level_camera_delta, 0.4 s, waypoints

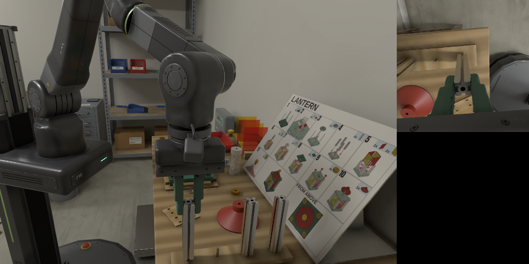R -10 270 382, 0 100 0, -98 0 -18, 20. Base. Camera 406, 1 32 95, 100 -3 0

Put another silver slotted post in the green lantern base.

R501404519500500500491 B500500500
